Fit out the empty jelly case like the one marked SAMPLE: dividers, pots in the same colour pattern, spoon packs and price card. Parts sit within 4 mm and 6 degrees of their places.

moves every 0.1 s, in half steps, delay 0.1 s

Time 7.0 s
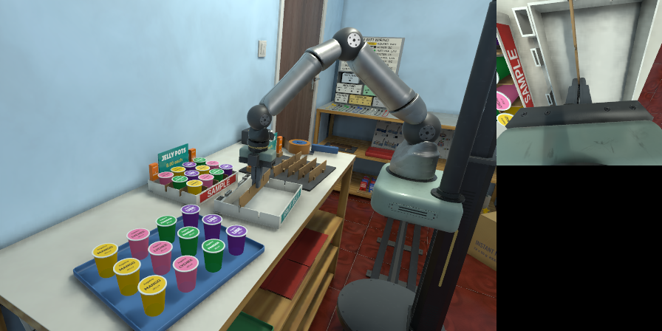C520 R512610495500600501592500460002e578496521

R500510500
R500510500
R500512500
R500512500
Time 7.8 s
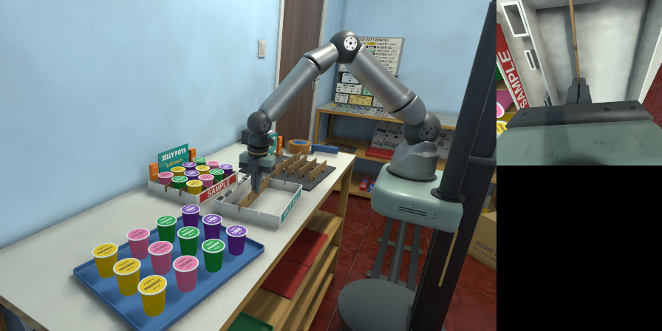C520 R512615495500600500592500460002e576498522

R500510500
hold
hold
hold
R500500500500500500520
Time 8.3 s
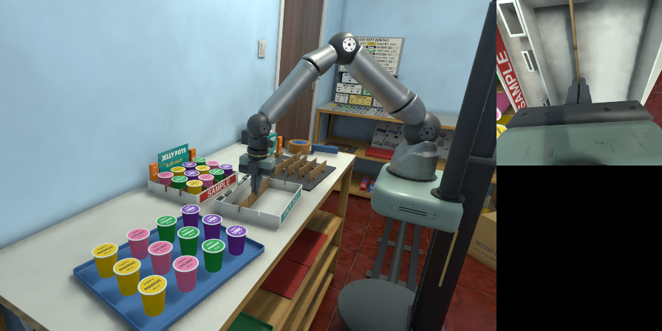C520 R512616495500600500592500460002e575499521

hold
hold
hold
R500492500
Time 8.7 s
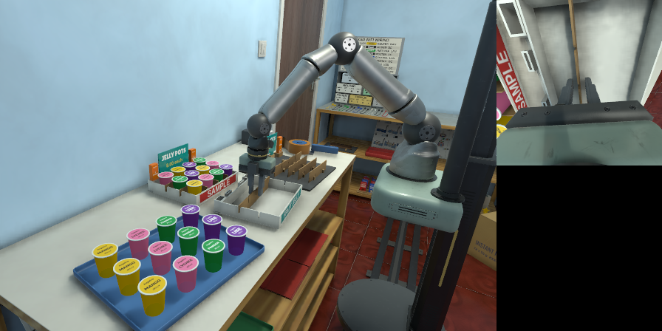C520 R512616495500600500592500460022e575499521

R500476500
R501458503
R503442506
R513436527
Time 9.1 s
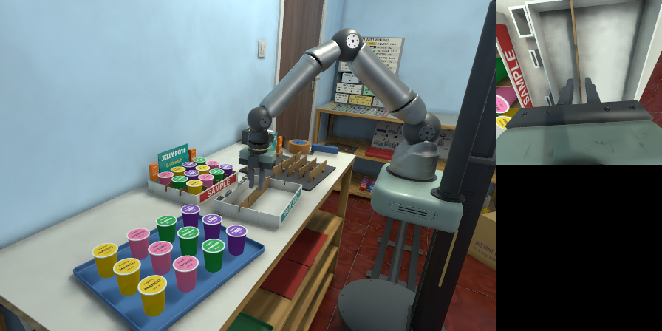C520 R512608496500600500592500460022e579495522

R527438557500504500500
R539450586500506500500
R545468600500506500500
R549486605499506497500
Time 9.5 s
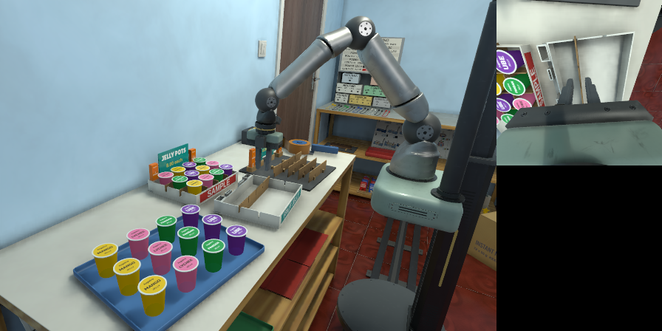C520 R519597513499600500590501457022e591485530

R550494607499506497500
R548498608500506500500
R548500606500508500500
R550500607501508498500
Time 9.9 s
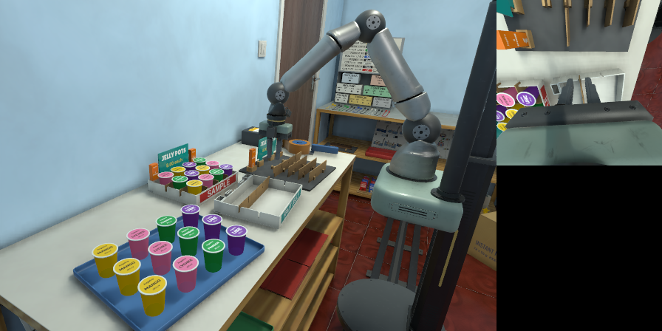C520 R530596536500600500588500452022e601480539

R550500607501506498500
R550502607500506500500
R548504606500506500500
R545506600500506500500
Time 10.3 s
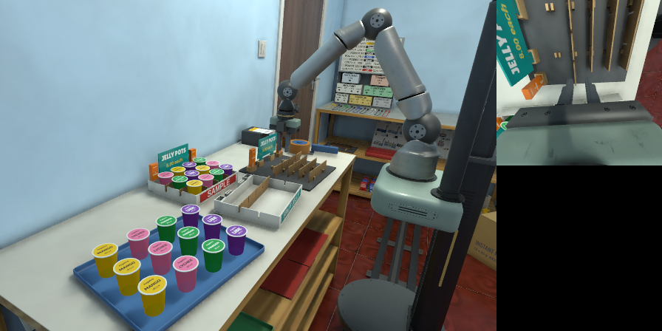C520 R541597560500600500586500448022e608479546

R542512589
R529520565502502501500
R515528532503502499500
R505526512
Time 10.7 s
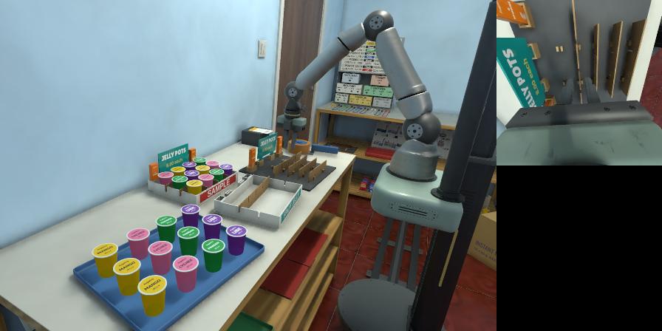C520 R548601574500600500584500446022e610480552

hold
R500502500500500500500
hold
hold
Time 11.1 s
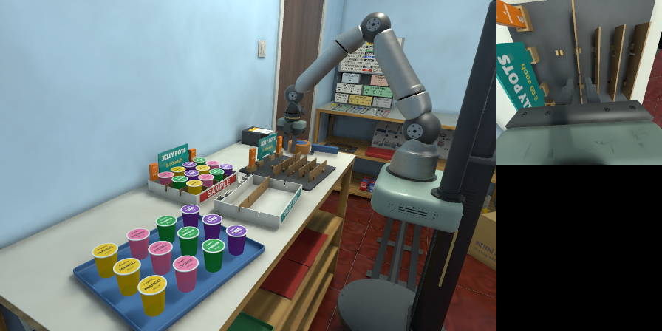C520 R548602575500600500584500446022e609481553

R500516500
R500534500
R501548498
R501548498
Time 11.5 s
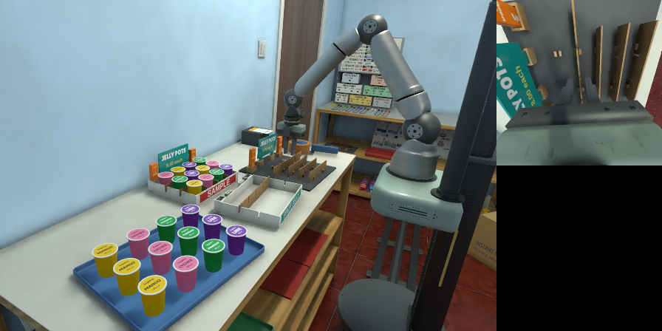C520 R548609575500600500584500446022e606484555

R500542500
R500530500
R500514500
R500504500
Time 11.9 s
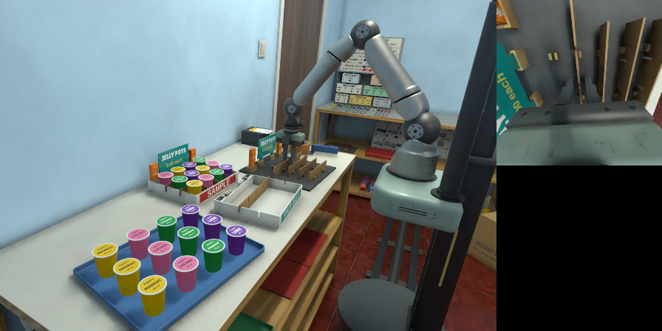C520 R548616575500600500584500446022e603487557

hold
hold
R500500500500500500478
hold
hold
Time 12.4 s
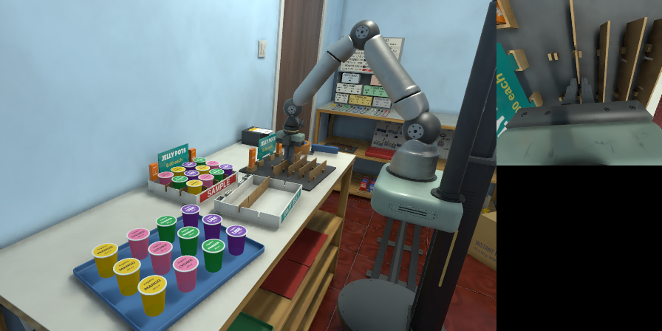C520 R548616575500600500584500446002e603487557

hold
R500492500
R500476500
R499458497
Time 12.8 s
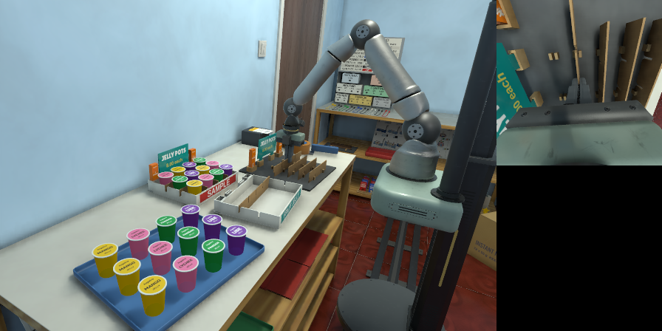C520 R548613575500600500584500446002e604486556

R497442492
R493438469
R484444435500498500500
R476460404500494500500
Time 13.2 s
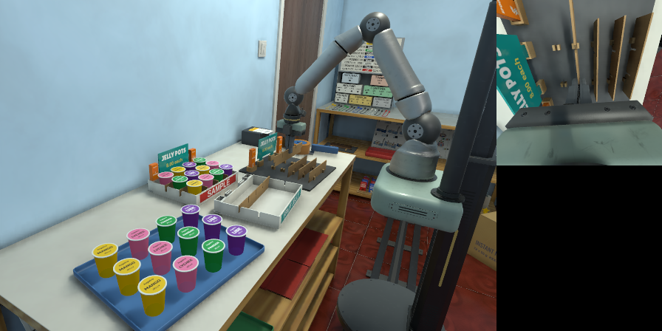C520 R546601567500600500585500447002e609479549

R471476390498492499500
R470490388498494499500
R469498387500494500500
R470498385500492500500
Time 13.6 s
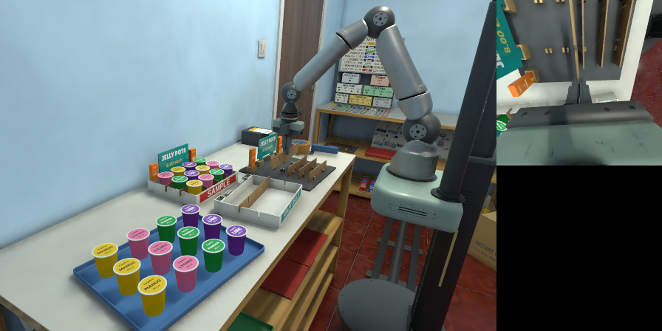C520 R540597543500600500587500451002e606478539

R470500385500492500500
R470500385499494502500
R470500388497494501500
R470502388498494499500
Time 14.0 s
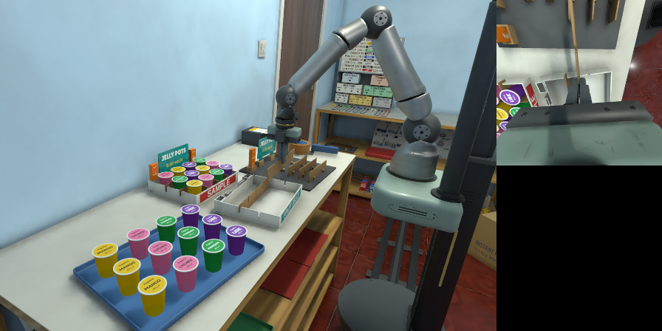C520 R533597517500600500590500456002e600479531

R470504385500492500500
R471508390
R476512407500496500500
R481520432
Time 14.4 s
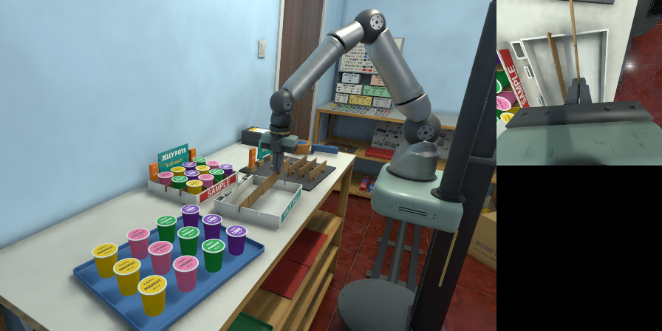C520 R527599494501600500592500460002e592483522

R490528463
R498524487
R498512499499500502500
hold
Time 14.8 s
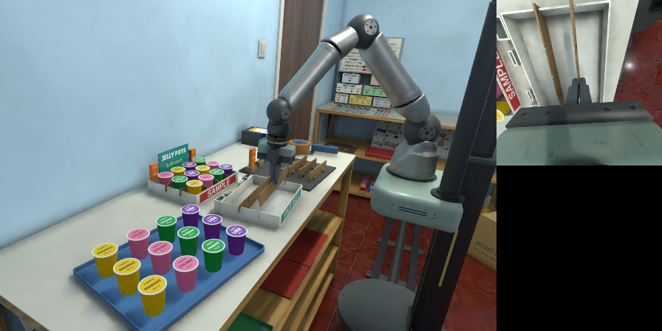C520 R526604489500600500592500460002e588486519

hold
hold
R502502501503500499500
R502506501506500497500
R502508501506500497500
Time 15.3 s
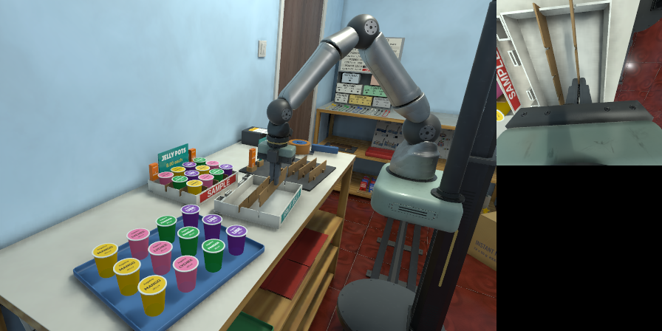C520 R526604489501600501592500460002e587487518

R499510502
R500510500
R498510495
R498508495
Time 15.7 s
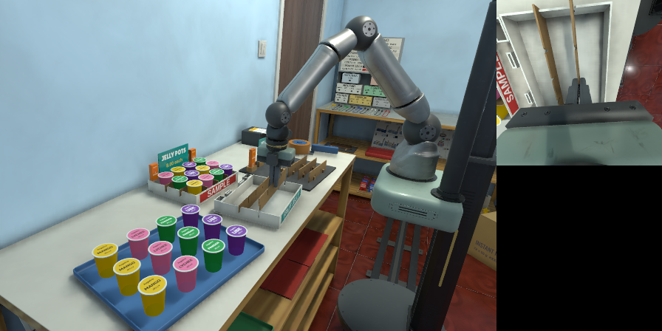C520 R526606489502600503592500460002e586488517

R499510497497500501500
R500510500
R502510501496500503500
R501510503496500503500
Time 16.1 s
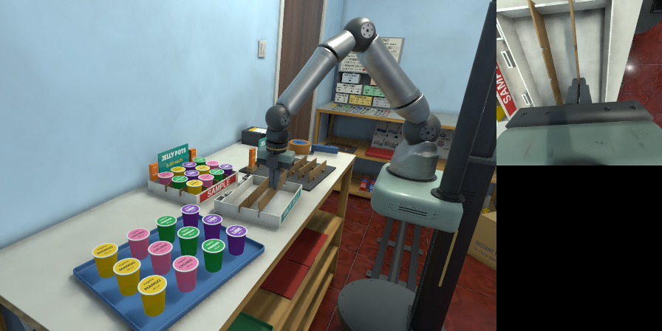C520 R526608489501600502592500460002e585489518

R501510503497500501500
R500512500
R500512500
R500512500
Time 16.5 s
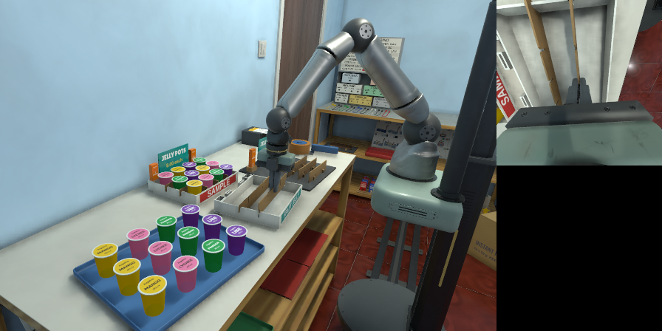C520 R526611489500600500592500460002e584490519

R500512500
R500510500
R500510500
R502512501
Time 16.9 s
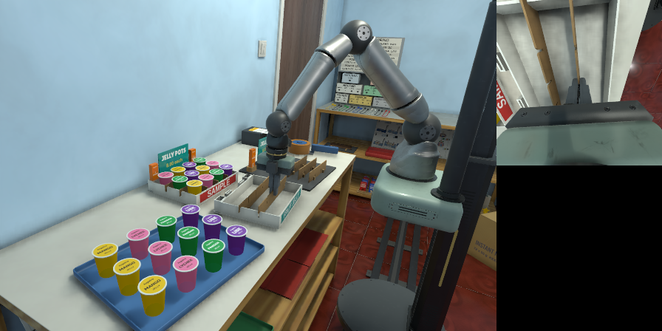C520 R526613489500600500592500460002e583491518

R502512501
R500512500
R500510500
R500506500
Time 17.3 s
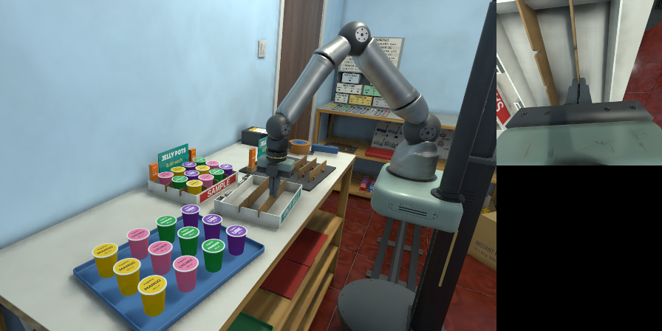C520 R526616489500600500592500460002e581492518

hold
hold
R500502500500500500520
hold
hold
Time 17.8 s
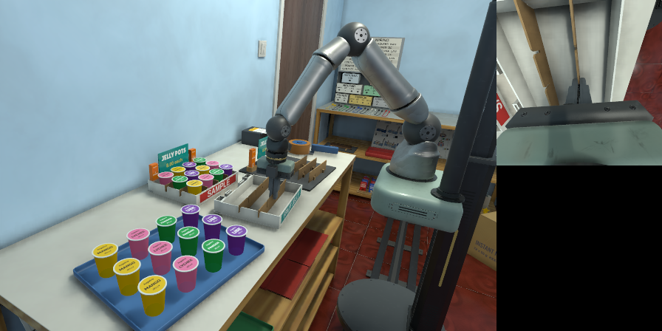C520 R526616489500600500592500460019e581492518

hold
R500492500
R500476500
R499460502
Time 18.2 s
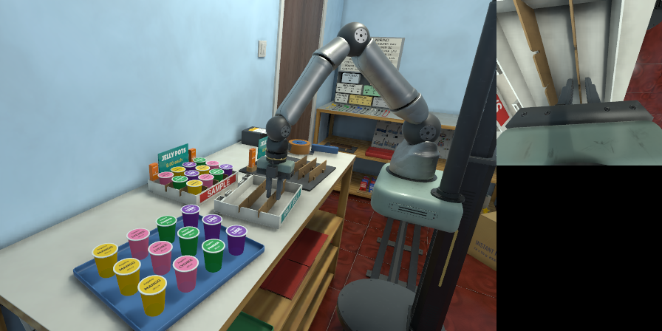C520 R526615489500600500592500460022e582491518

R502444505
R509436525
R524436558500502500500
R534448586500506500500
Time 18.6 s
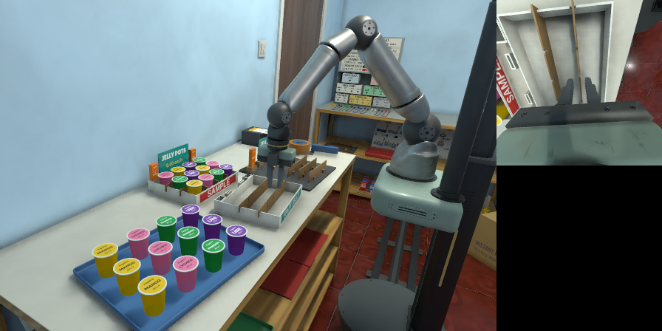C520 R528603493500600500592500460022e592483522

R541466600498506499500
R543484608498506499500
R544494611500508500500
R547498610501508498500
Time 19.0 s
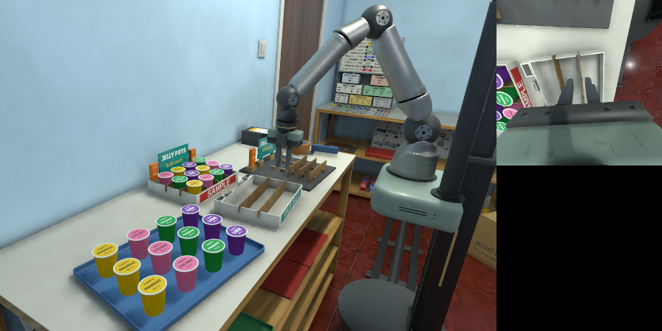C520 R536596516500600499590500456022e604477531

R545500609501506498500
R544502611500506500500
R545500609500506500500
R544500611501506498500
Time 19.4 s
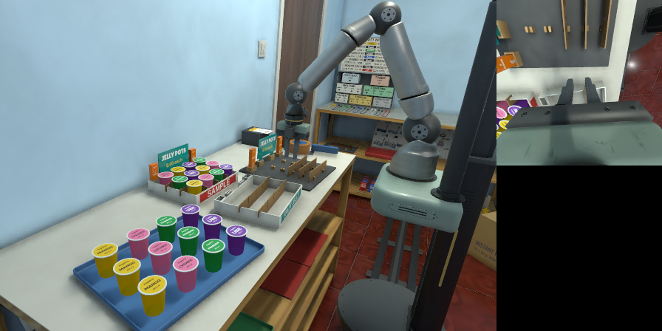C520 R546596540500600499587500451022e612474538

R544504611503508499500
R543508604502506501500
R538512592500504500500
R528518571
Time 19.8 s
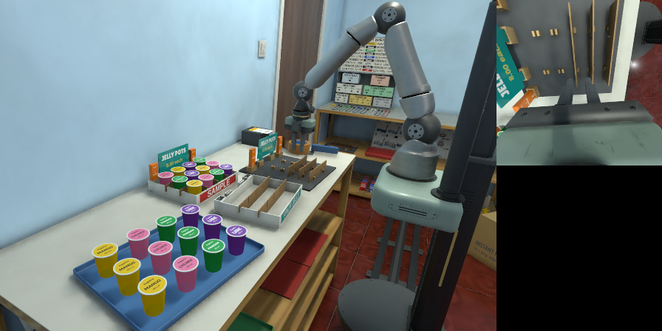C520 R556597563500600500585500447022e617475545

R514526539
R505526512
R501514503
hold
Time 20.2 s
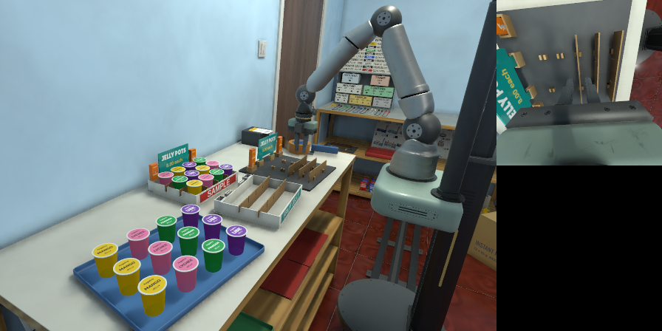C520 R559602571500600500585500447022e615477549

R500500500
hold
R500508500500502500500
R500524500
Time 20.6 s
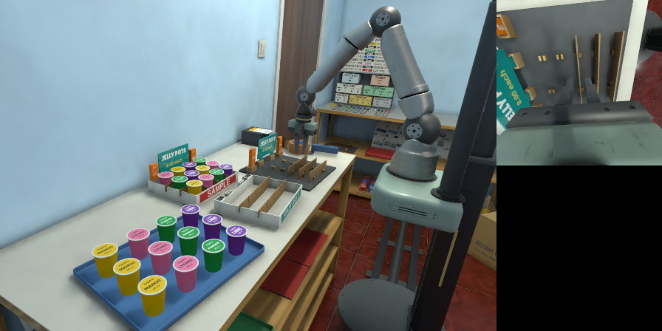C520 R559603571500600500584500446022e615477549

R501540498
R501548498
R500546500
R500536500
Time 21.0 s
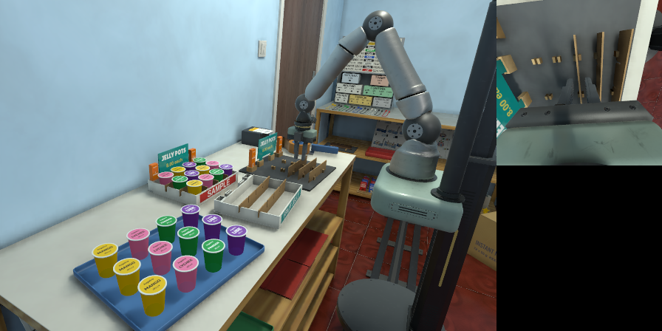C520 R559613571500600500584500446022e610481553

R500524500
hold
hold
hold
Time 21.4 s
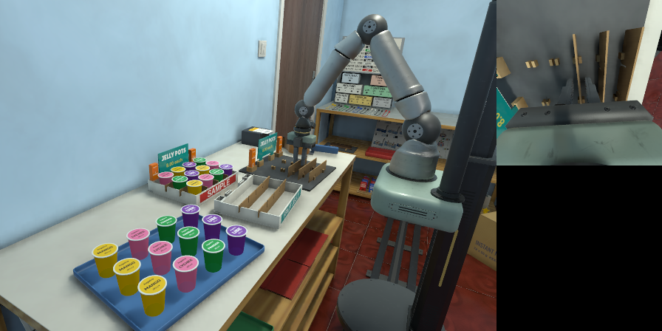C520 R559616571500600500584500446022e608483554

R500500500500500500478
hold
hold
hold
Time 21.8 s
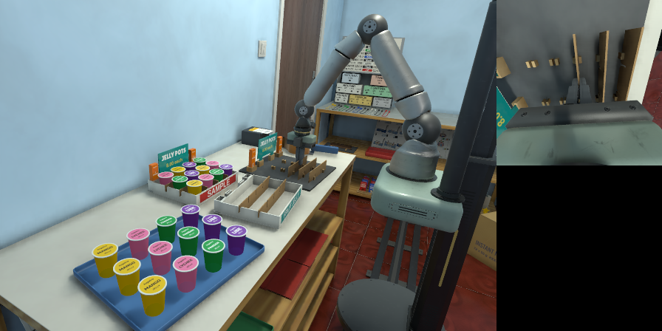C520 R559616571500600500584500446002e608483554

R500492500
R500478500
R499460497
R495442493
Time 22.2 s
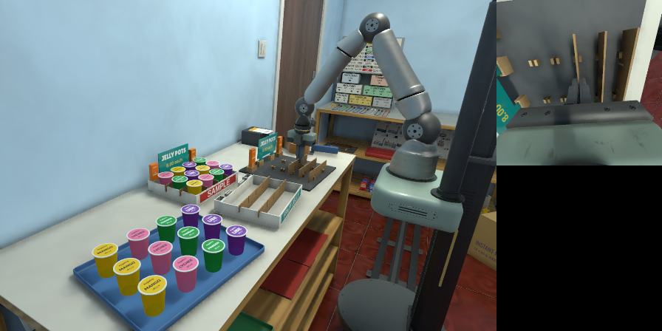C520 R559611570500600500584500446002e611480552

R487436473500508500500
R471442440500524500500
R458456413500538500500
R451474398500546500500
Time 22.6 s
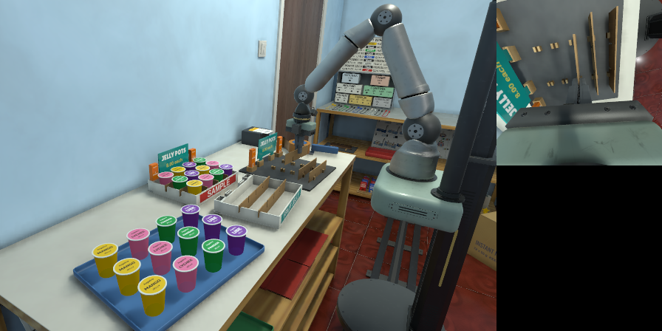C520 R553598559500600500574500433002e614475542

R450488393500550500500
R448496392500550500500
R449500390498550499500
R448500392497552501500
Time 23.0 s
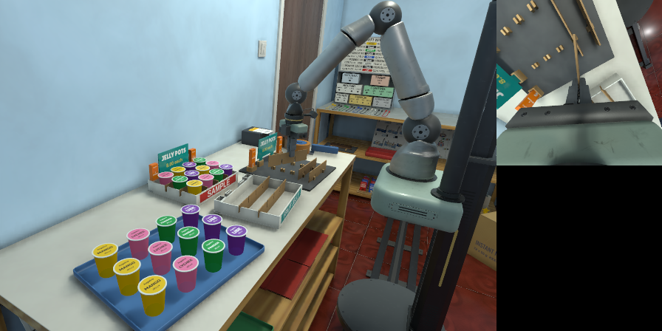C520 R542597535500600500544500410002e607475531

R448500392499552502500
R449500390500552500500
R449500390500550500500
R448500392500550500500
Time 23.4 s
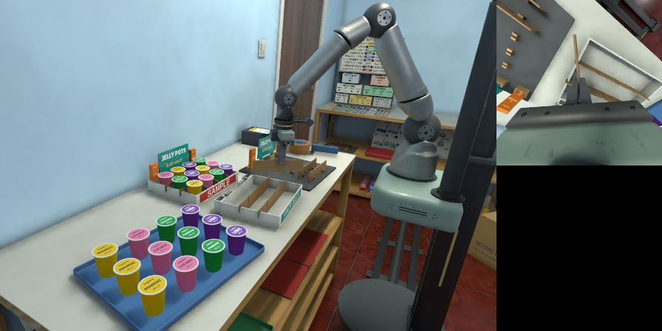C520 R530597510500600500506500400002e598479520

R450502393500552500500
R448504392499552502500
R450508397499546502500
R458512408500532500500
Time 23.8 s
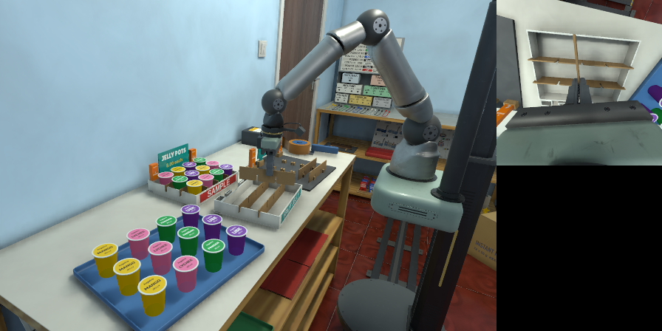C520 R519598487500600500468500405002e589485507

R469520430500518500500
R482528461499508502500
R493526487
hold
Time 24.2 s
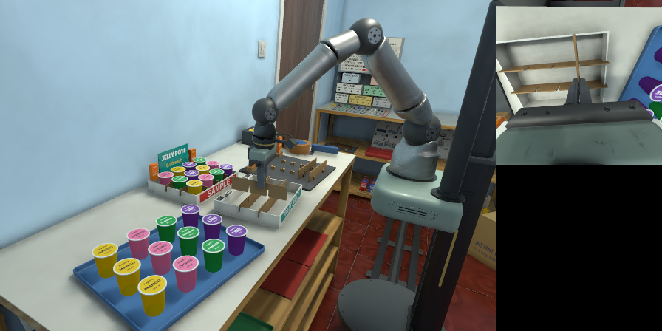C520 R515603477500600500460500408002e584491501

R500502500
hold
hold
R500502500501500498500
R500506500498500495500
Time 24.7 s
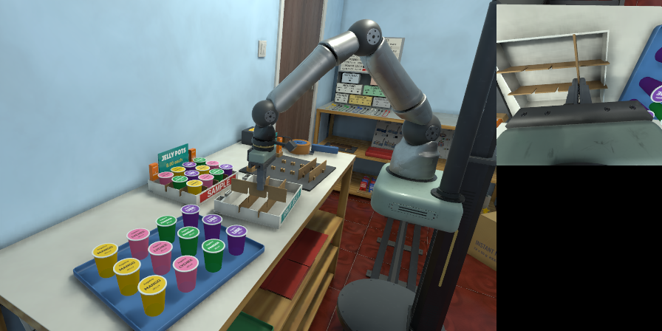C520 R515603477500600500461500408002e583491501

R500510500497500494500
R499512502497502496500
R500512500499500497500
R499510502
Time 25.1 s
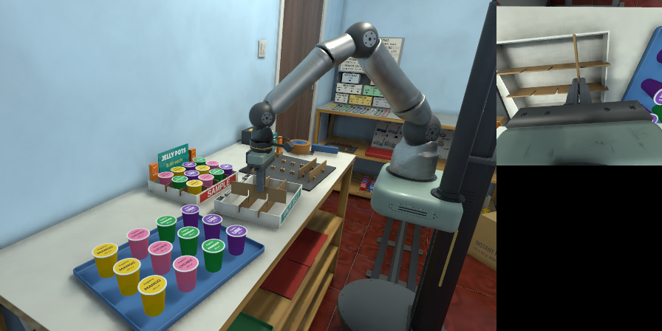C520 R515605477504600498460500408002e581494502

R497510501500500500500
R497510501501500503500
R497510501
R500508500501500503500
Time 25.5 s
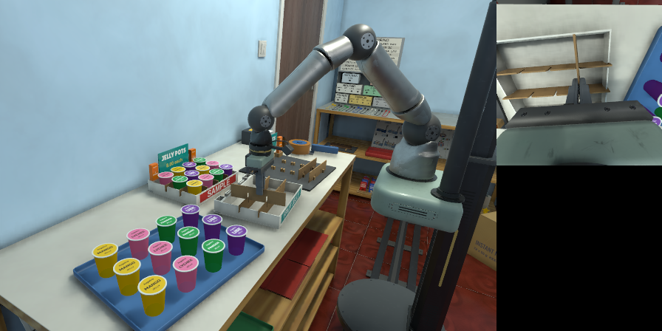C520 R514608477503600499460500408002e580495502

R500510500503500504500
R503510499503500504500
R501510498500500504500
R501510498
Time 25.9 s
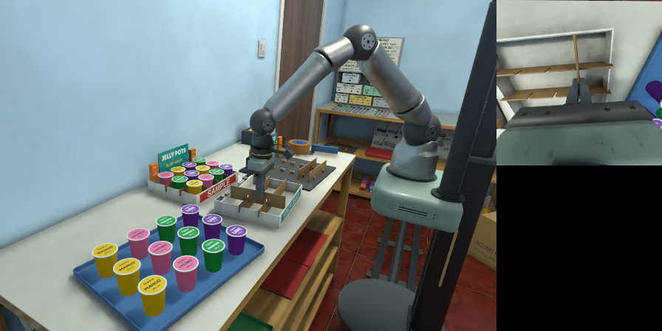C520 R515610477501600500460500408002e581494501

R500512500
R502512501e494506503
R502512501e494506503
R500512500e496506500
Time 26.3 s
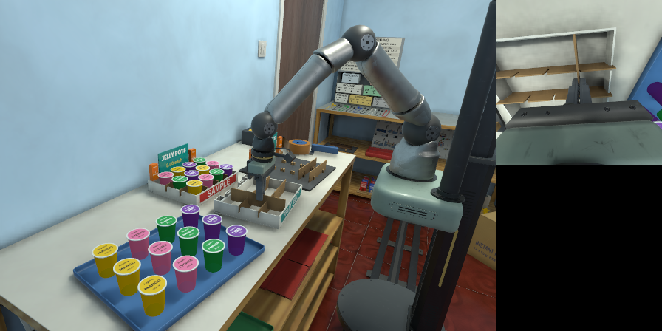C520 R515612477500600499460500408002e580495501

R498512499502500501500e494506499
R500510500e494506499
R500510500e496506498
R500512500
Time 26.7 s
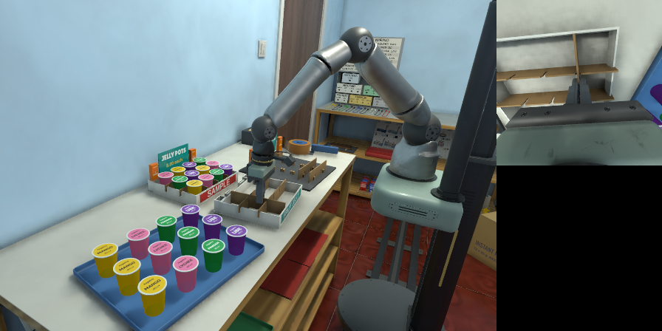C520 R515615477500600500460500408002e579497501

R500510500
R500506500
hold
hold
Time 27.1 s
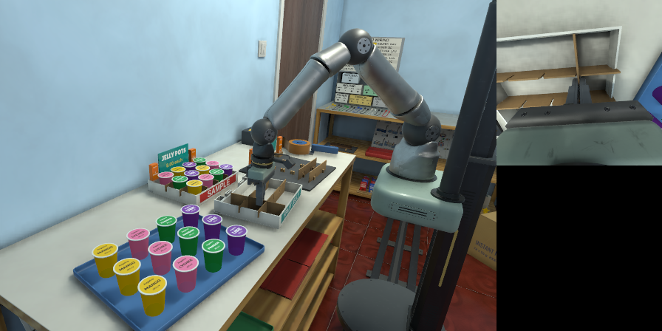C520 R515616477500600500460500408002e578498501

R500500500
hold
hold
hold
R500500500500500500520
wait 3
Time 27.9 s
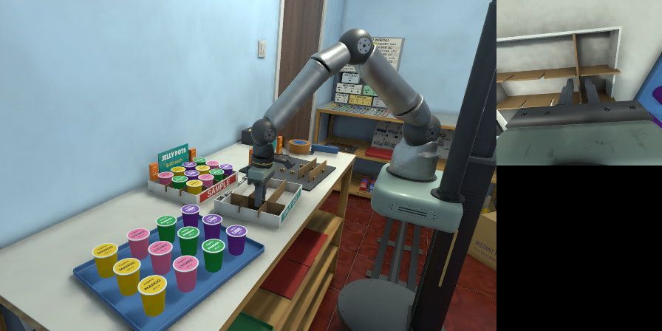C520 R515616477500600500460500408022e578497501

R500498500
R500486500
R500470500
R503450504
R509436514500496500500
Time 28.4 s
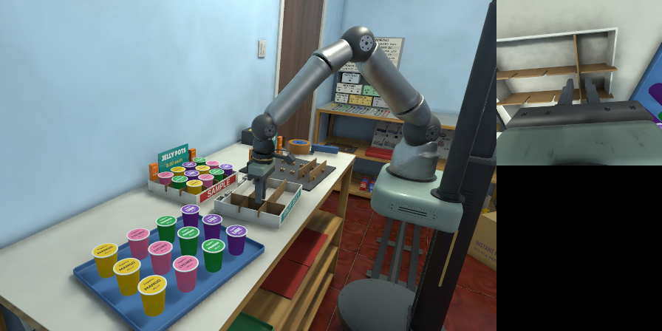C520 R515610477500600500461500408022e581494501

R525434542500484500500
R542442571500468500500
R556460592501456498500
R562478598501452498500
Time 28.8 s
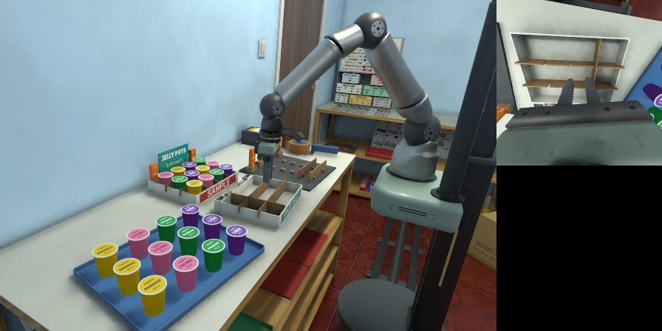C520 R523597491500600500481500402022e592483511

R562490602498450499500
R564496603498448499500
R564500603501448498500
R563500600501448498500
